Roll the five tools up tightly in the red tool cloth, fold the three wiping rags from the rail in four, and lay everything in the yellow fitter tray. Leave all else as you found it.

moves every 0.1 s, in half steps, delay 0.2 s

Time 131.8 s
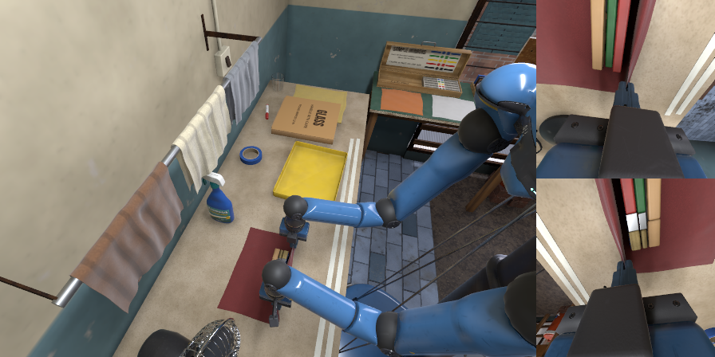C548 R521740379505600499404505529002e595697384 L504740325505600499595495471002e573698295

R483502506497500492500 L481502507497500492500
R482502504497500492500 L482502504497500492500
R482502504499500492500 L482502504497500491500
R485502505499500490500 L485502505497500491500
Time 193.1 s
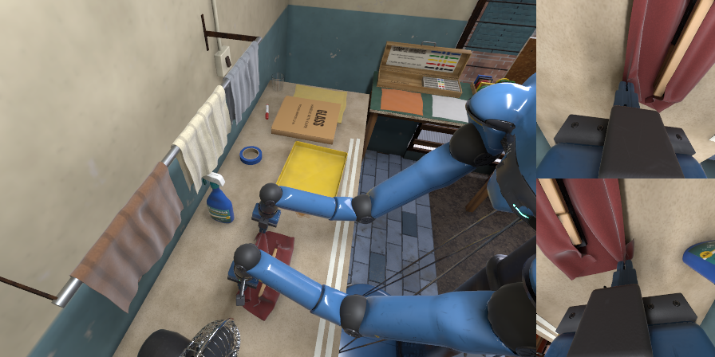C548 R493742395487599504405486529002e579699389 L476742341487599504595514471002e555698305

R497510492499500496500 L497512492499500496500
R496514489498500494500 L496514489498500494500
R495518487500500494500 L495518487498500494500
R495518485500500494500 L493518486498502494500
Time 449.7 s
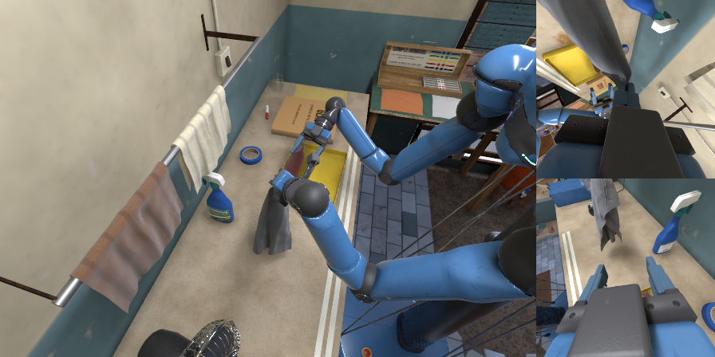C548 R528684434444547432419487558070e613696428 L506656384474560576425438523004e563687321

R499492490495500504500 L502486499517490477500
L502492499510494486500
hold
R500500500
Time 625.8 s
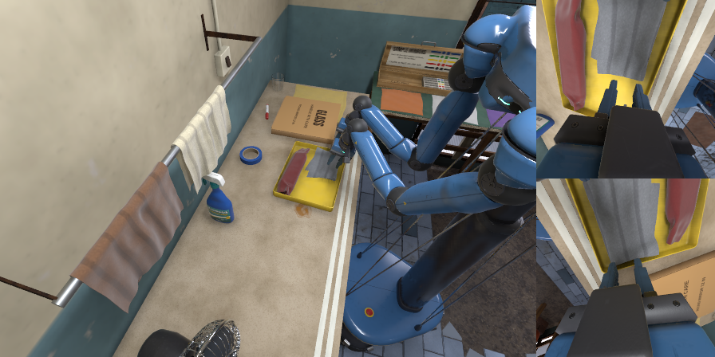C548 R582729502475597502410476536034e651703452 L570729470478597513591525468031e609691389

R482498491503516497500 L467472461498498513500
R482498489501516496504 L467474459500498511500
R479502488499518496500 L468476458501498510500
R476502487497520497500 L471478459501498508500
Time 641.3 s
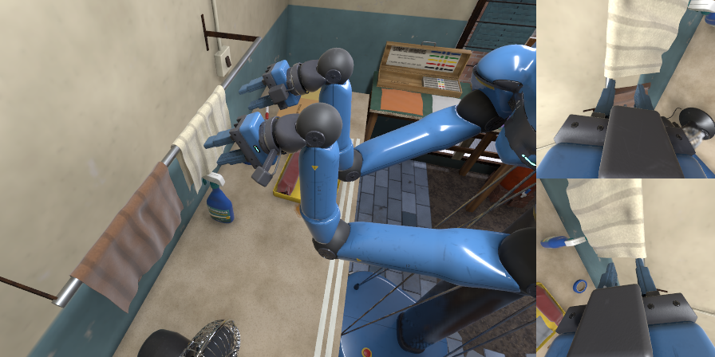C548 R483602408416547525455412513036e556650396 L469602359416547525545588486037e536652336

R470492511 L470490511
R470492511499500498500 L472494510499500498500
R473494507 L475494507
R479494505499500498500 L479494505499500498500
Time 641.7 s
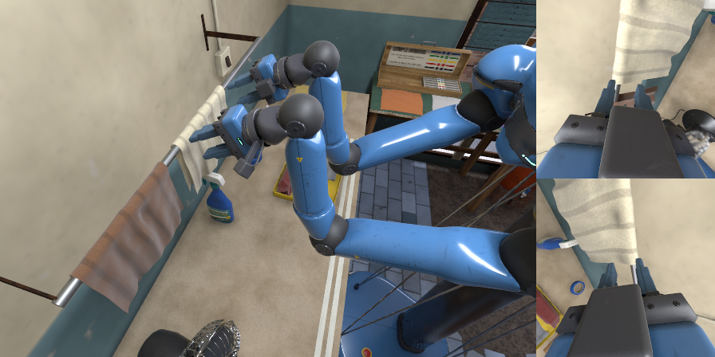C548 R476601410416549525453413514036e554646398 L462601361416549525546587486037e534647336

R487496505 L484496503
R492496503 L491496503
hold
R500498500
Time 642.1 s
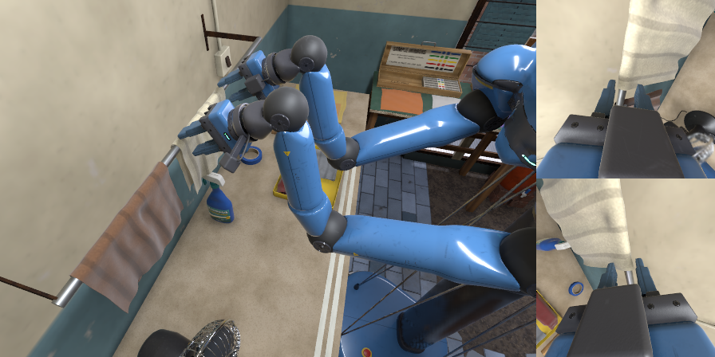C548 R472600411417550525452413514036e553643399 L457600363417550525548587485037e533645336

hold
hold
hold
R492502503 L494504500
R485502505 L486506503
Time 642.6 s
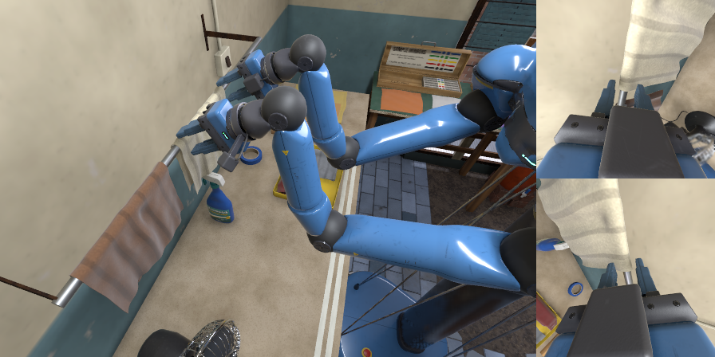C548 R471599411417550525452413514036e553643399 L457600363417550525548587485037e533645336

R483502506 L482508504
R483504506 L484508503
R487504505 L489506504
R490500501 L492502503
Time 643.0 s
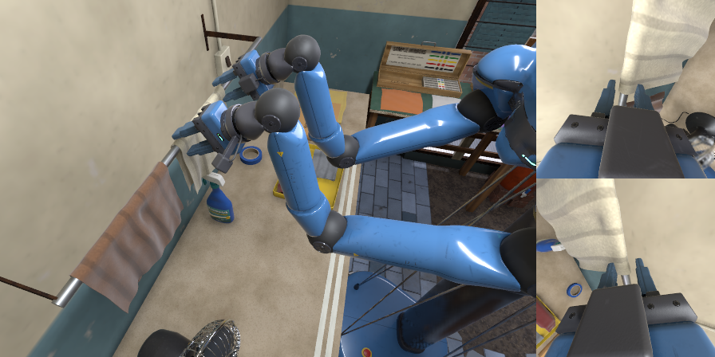C548 R468600413417550525452413514036e553642400 L453602364417550525548587485037e533645335

R494500500 L494502502
R494500502 L494502502
R491502503 L494504502
R489504504 L492504503
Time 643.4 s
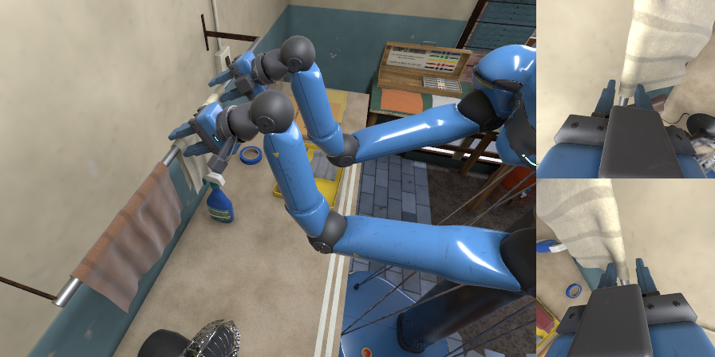C548 R466601413417550525452414514036e553642400 L452602364417550525548587485037e533645335

R487504505 L492504503
R487502505 L492504503
R489502504 L494504502
R491500503 L496502501
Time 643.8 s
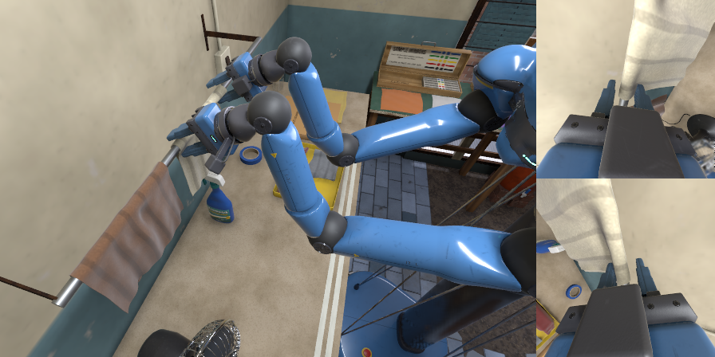C548 R464602414417551525451414514037e552642401 L450603365417550525548587485037e533645335

R492500503 L496502499
R492500503 L496502499
R488500502 L494504502
R489502504 L494504502
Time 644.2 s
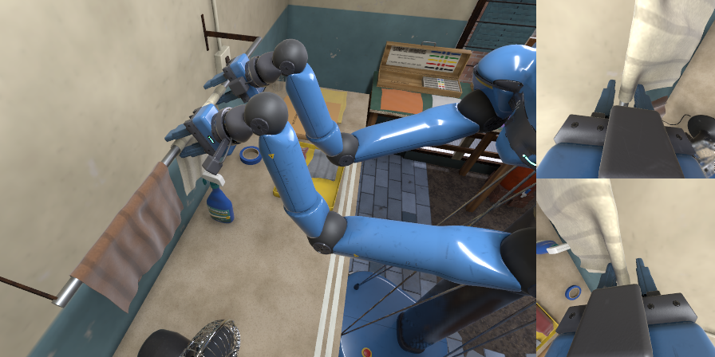C548 R462603414417550525452414514037e553642401 L450604365417550525547587485037e533645335

L496502501
hold
R496496501
hold
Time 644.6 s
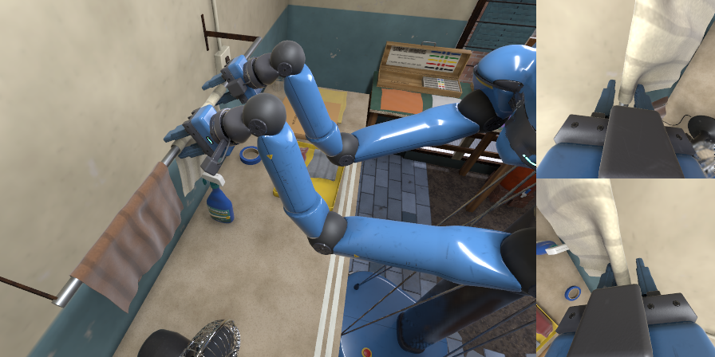C548 R462604414417550525452414514037e553642401 L449604365417550525548587485037e533645335

hold
hold
hold
L498502501
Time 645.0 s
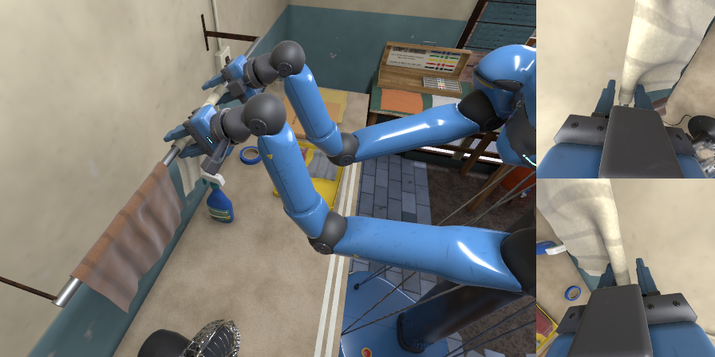C548 R462604414417550525452414514037e553642401 L449604365417550525548587485037e533645335

L496502501
hold
hold
hold
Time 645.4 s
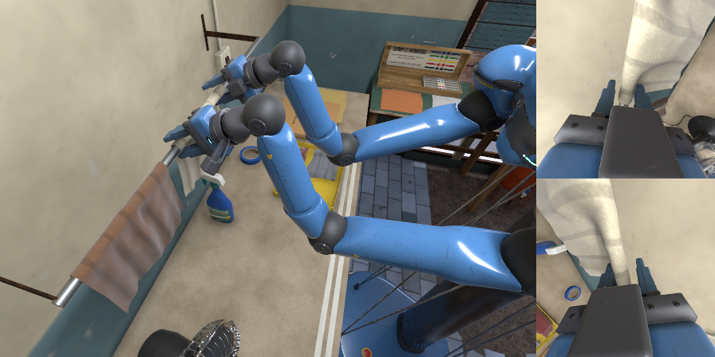C548 R462604414417550525452414514037e553642401 L449604365417550525548587485037e533645335

L502498499
L506496498
L506494498
L504496499
L502496499
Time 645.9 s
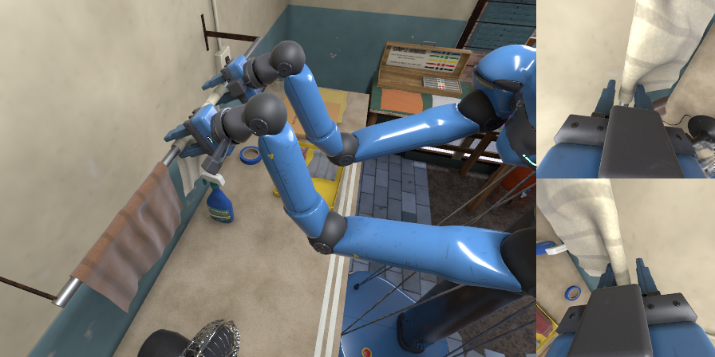C548 R462604414417550525452414514037e553642401 L450603365417550525547587485037e533645335

L498496501
L496494501
L496496501
L494500502
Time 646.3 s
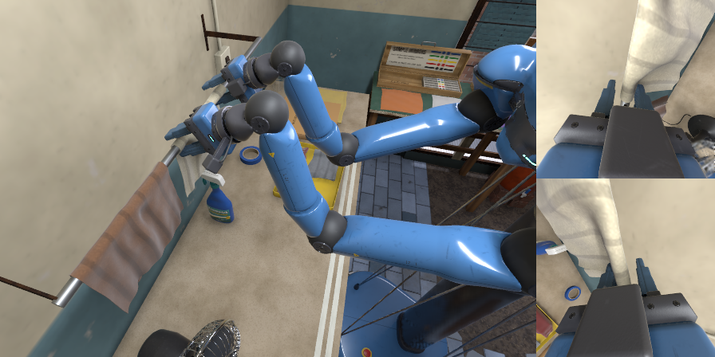C548 R462604414417550525452414514037e553642401 L450602365417550525548587485037e532644335

L492502503
L491504503
L490504501
L490504501
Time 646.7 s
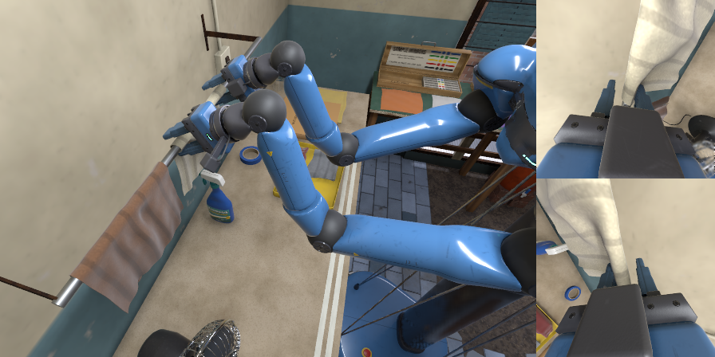C548 R462604414417550525452414514037e553642401 L449603365417550525548587485037e532643335

L492504503
L492504503
L491504503
hold
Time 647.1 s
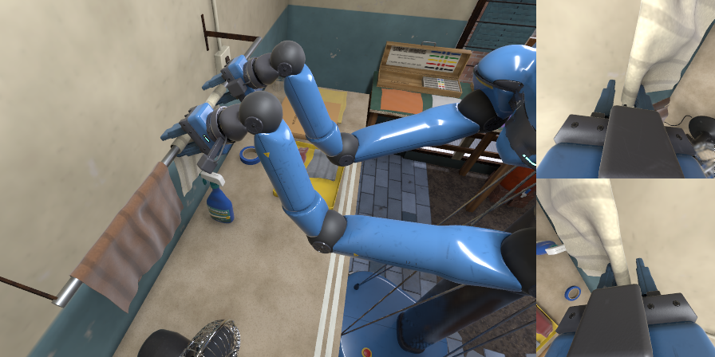C548 R462604414417550525452414514037e553642401 L447604366417550525548587485037e532644335

hold
hold
hold
hold
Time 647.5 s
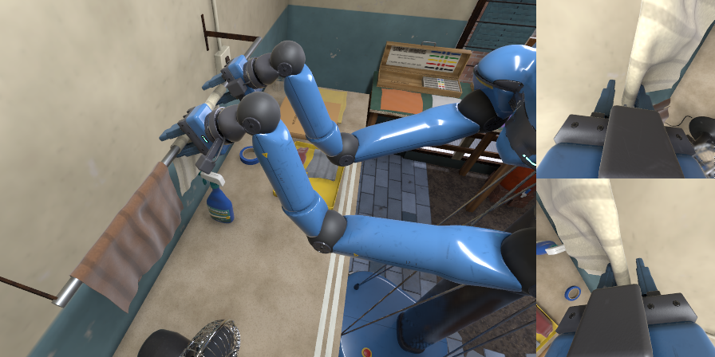C548 R462604414417550525452414514037e553642401 L446604366417550525548587485037e532644335

hold
hold
R496494501 L496500501
L494500502
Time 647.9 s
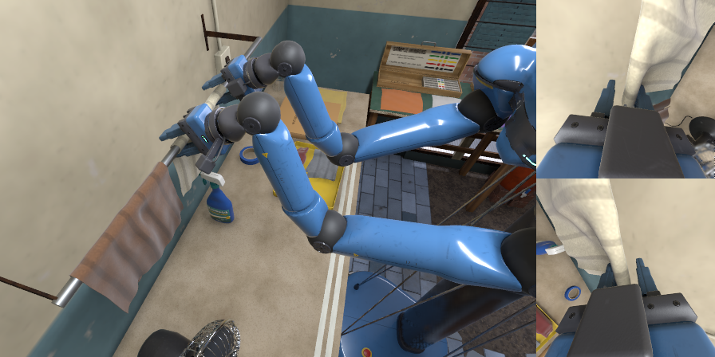C548 R462604414417550525452414514037e553642401 L446604366417550525548587485037e532644335

R498492501
R498490501 L494500502
R500494500 L496502501
R502498499501500502495 L500504500500500500496
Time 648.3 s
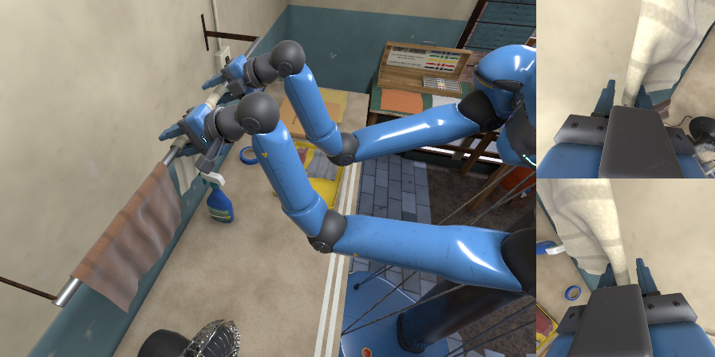C548 R462604414417551525451414514038e552642401 L446604366417550525548587485038e532643335

R502500499 L504504499
R502500499 L508502497
R504500499 L509500497500500500494
R504500499 L510498499
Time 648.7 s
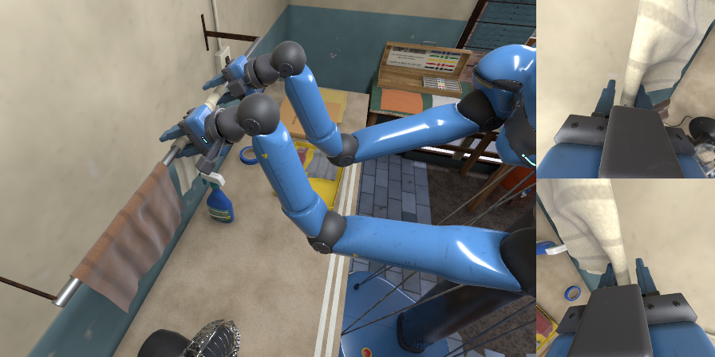C548 R462604414417550525452413514036e553642401 L447605366417550525548587486034e533644335

R502500499500500500497 L508498499
hold
hold
R500498500500500500493 L499500498500500500493
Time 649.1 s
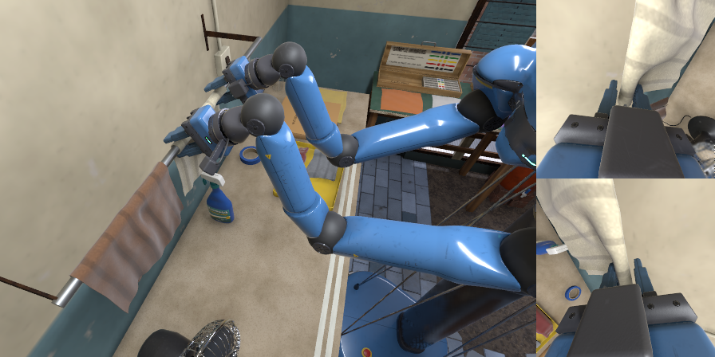C548 R462604414417550525452413514030e553643401 L448605365417550525548587486031e533645335

hold
hold
hold
R500494500501498502491 L500500500500500500492
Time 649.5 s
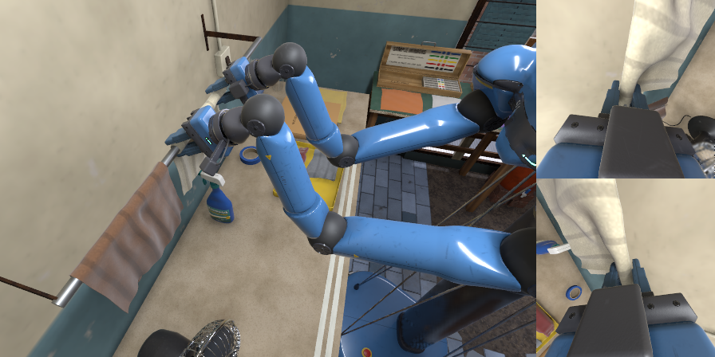C548 R463605414417551525451414515025e553643401 L448605365417550525548587485024e533645335

hold
hold
hold
hold
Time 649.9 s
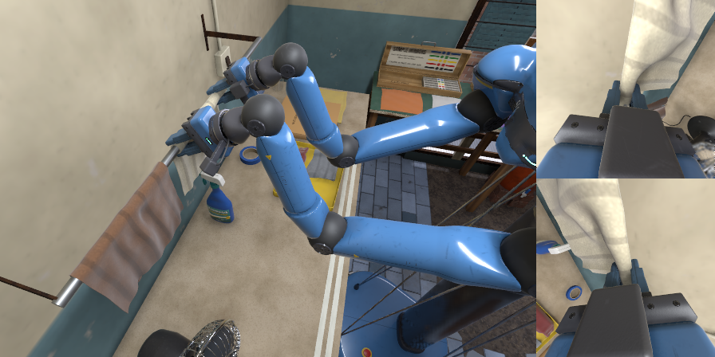C548 R463605414417551524451414514021e553643401 L448605365417550525548587486022e533645335

L500498500
R498492501
hold
L502498499
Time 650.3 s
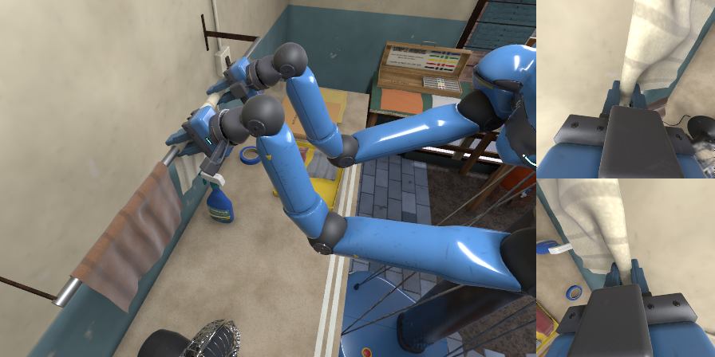C548 R463605414417551524451414514021e553644401 L448605365417550525548587486022e533645335

R503490501 L504496499
R504488501 L506496498
R506488500 L508494497
R508486499 L509492497
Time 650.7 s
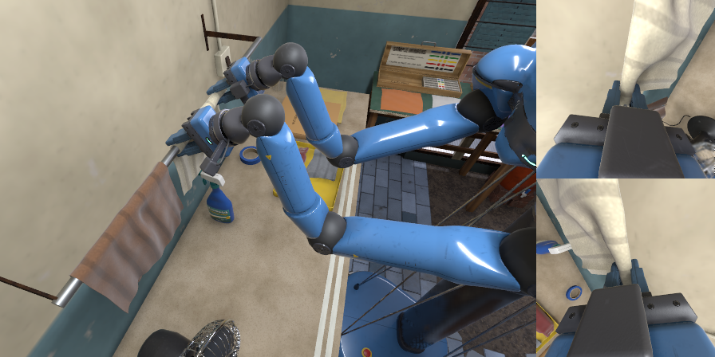C548 R463605414417551524451414514021e553644401 L448605365417550525548587486022e533645335

R510484499 L511492496
R512484498 L514490497
R511484496 L514490497
R513484495501500504490 L514490497500500500490
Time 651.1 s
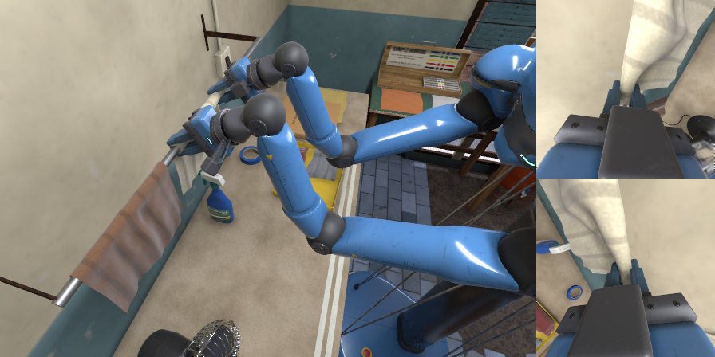C548 R464605414417551524451414514020e553644401 L449605365417550525548586485021e533645335

R515482495 L516488497
R516482497 L518486496501500502500
R516482497 L520486495
R516480497
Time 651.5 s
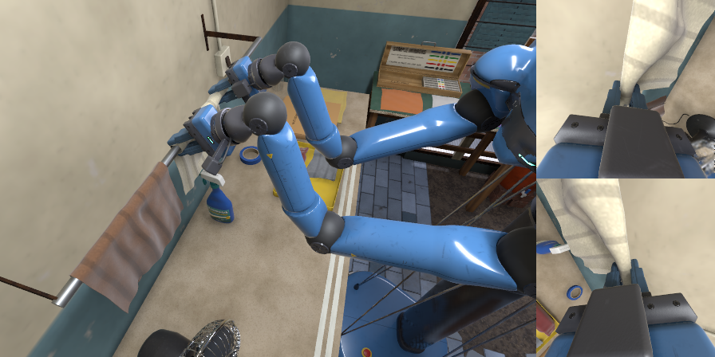C548 R464604413417551524451414515020e553644401 L450604365417551525549586485021e533645335

R518480496 L521484495
R520478495 L523484494
R521478495 L525482493
R523476494 L527482493
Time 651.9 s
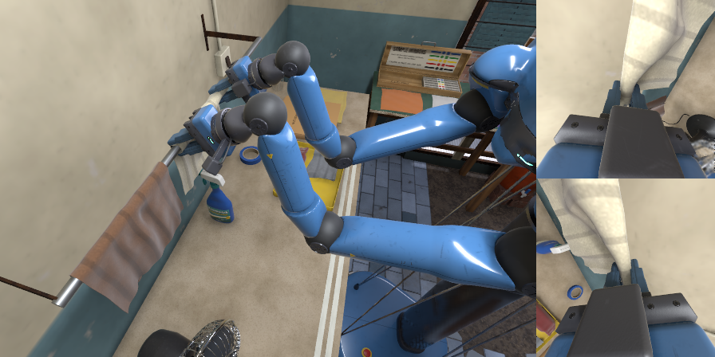C548 R464604413418551524451414515020e553644400 L450604365417551525549586485021e533645335

R523476494 L527482493
R523478494 L525482493
hold
R521472493
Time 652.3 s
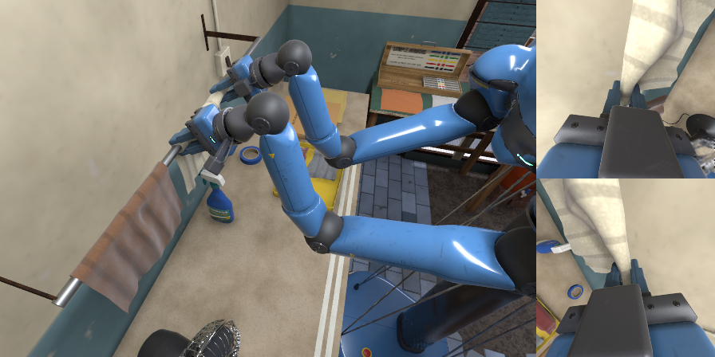C548 R466604413418551524451414515020e553644400 L451604364417551525549586485021e533645335

hold
L521484495
hold
R512478498 L520486495
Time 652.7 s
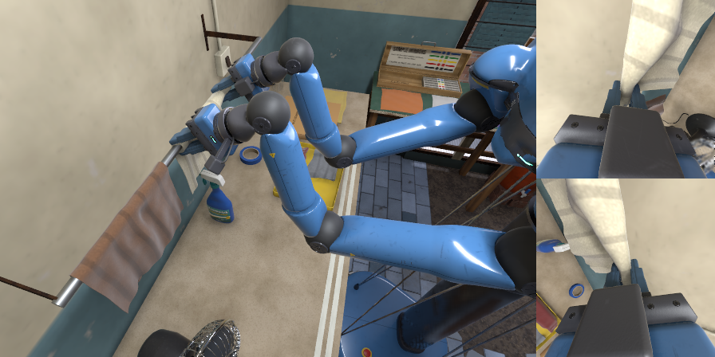C548 R467603413418552524450415515020e553643400 L451603364417551524549586485021e533645335

R504484501503500508492
R492520503502500499489 L502500499500500500494
R494496502500500500500 L492504503500500500494
L492502503500500500494
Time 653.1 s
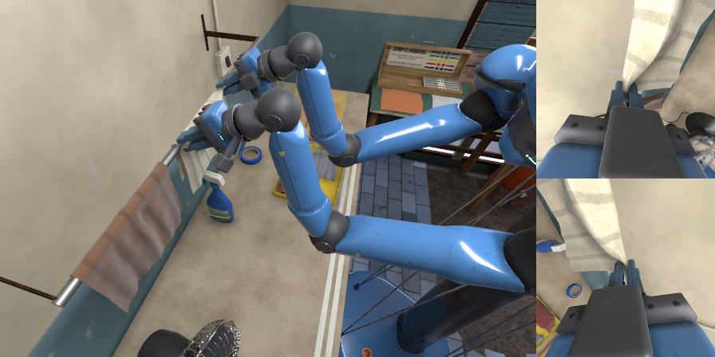C548 R469599412417549524452413514002e553642400 L455601363417550525548587486013e533645335

R502494499
hold
hold
L496500501500500500490
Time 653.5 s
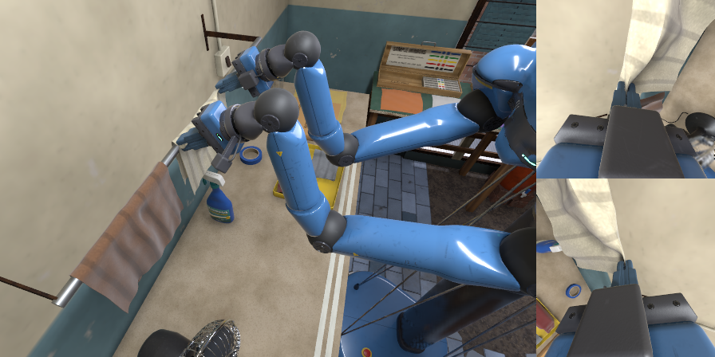C548 R469598412416549524453413514002e552641400 L454601364417550525548587486006e533645335

hold
hold
hold
hold
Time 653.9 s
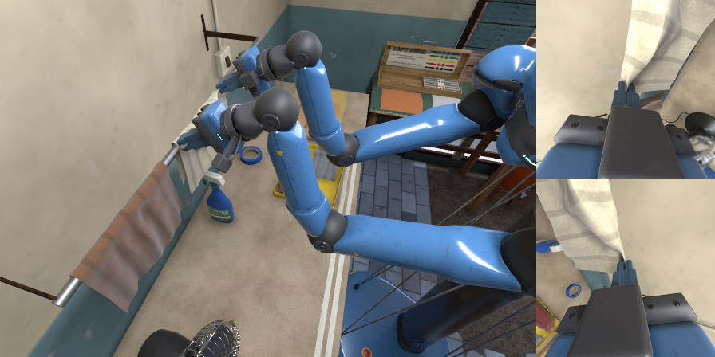C548 R469598412416549524453413514002e552641400 L454601364417550524548586486005e533644335

hold
hold
hold
hold
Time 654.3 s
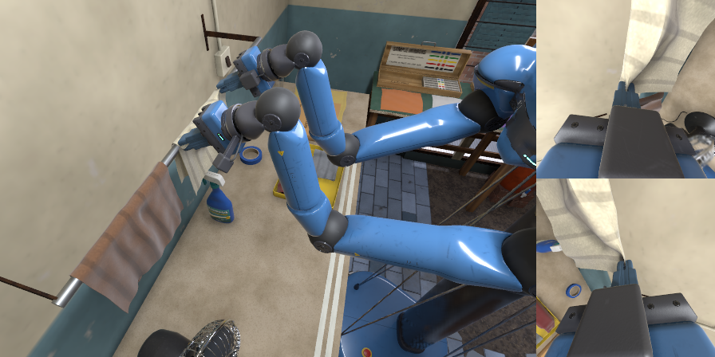C548 R469598412416549524453413514002e552641400 L455601363417550524548586486004e533644335

hold
hold
hold
hold
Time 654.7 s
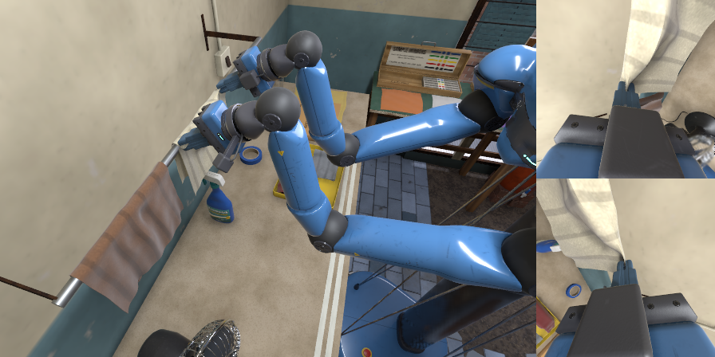C548 R469598412416549524453413514002e552641400 L455601363417550524548586486004e533644335

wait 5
R500500500 L494498502
R502498499 L494496502
R506496500 L496494501501500504500
R510494499501500502500 L498494501501500504500
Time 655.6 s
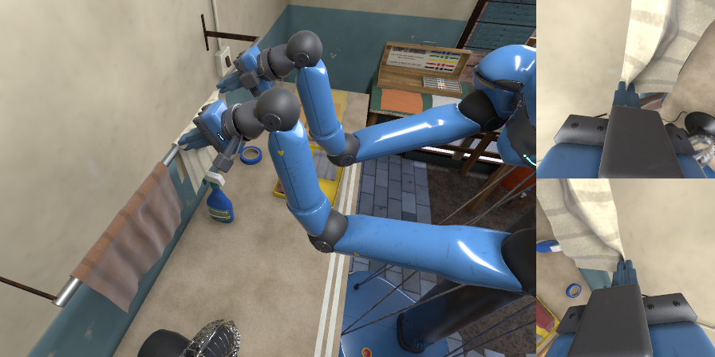C548 R470597412416549524453413514002e552641400 L455600363417550524548586486003e533644336

R512496498 L504488499501500504500
R516492497501500504500 L509484497501500504500
R520492495 L513482495501500504500
R520490495501500504500 L513480495501500504500
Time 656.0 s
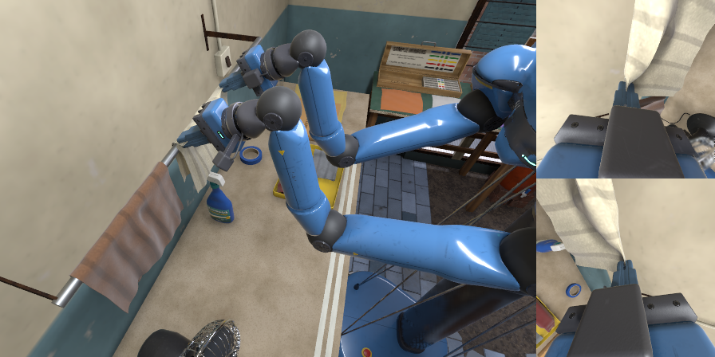C548 R472597412416548525454412514002e553642399 L455599363416548525546588487003e533644336

R517486494502502506500 L514478497502500506500
R515482495502502506500 L512480498500500506500
R515480495502500506500 L513480495501500508500
R516478497503500508500 L515476495503500509500
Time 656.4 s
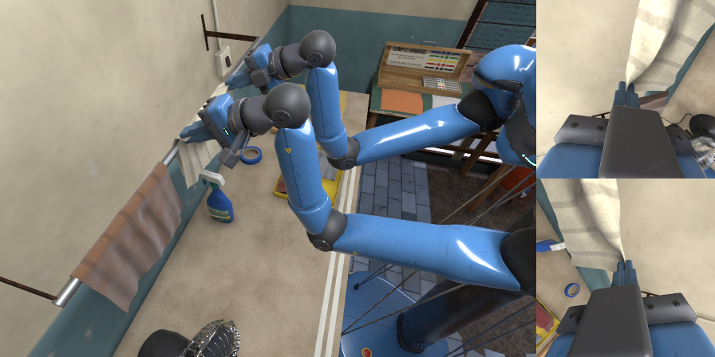C548 R476594411414545526457410513002e553643397 L458594363414544526542590488003e533643336

R518476496503500509500 L518476496503500509500
R519474493504500511500 L520474495503500509500
R519474493504500511500 L520474495503500509500
R520476495503500509500 L519476493503500509500
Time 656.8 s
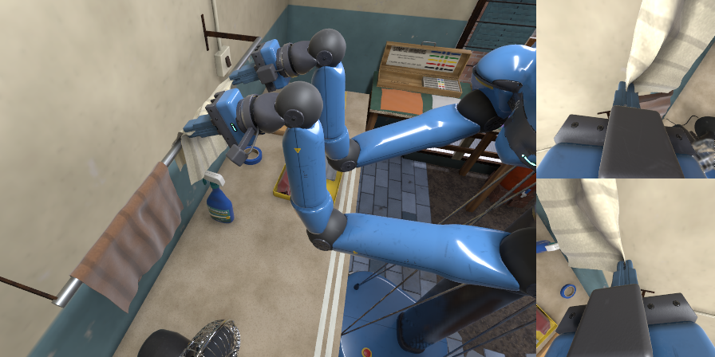C548 R479589410412539526463408511002e553643396 L461590362411538526536593489003e533644337

R520476495503500509500 L519476493504500511500
R519476493502500512500 L520474495504500511500
R519474493502500512500 L521472495502500512500
R521472495504500511500 L523472494502500512500
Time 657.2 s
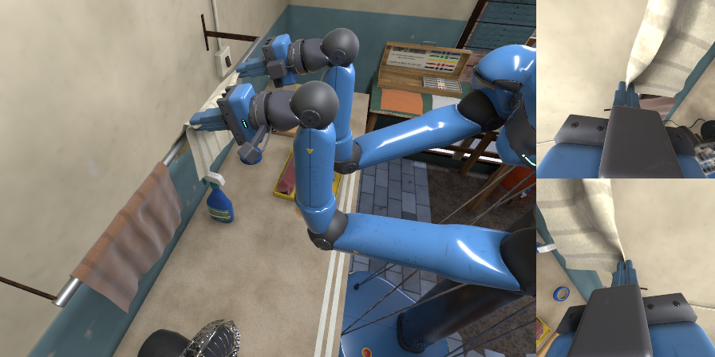C548 R483584408409531527470405509002e554644394 L465584360409530527529595492003e534645337

R523472494505500513500 L523472492504500511500
R523474494505500513500 L523470492504500511500
R523474492504500511500 L523472492505500513500
R523476492504500511500 L521474495504500511500
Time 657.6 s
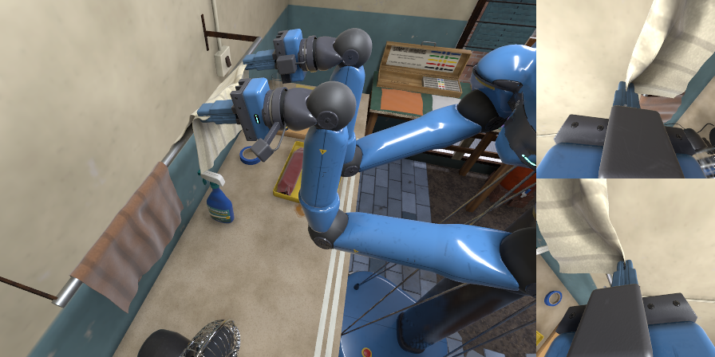C548 R488578407406521528480402506002e554645392 L470578359406521528520598494003e534645338

R523480492504500511500 L523478494503500509500
R523482494501500510500 L523482494503500509500
R523486494501500508500 L521488495501500508500
R523492494502500506500 L523490494500500506500
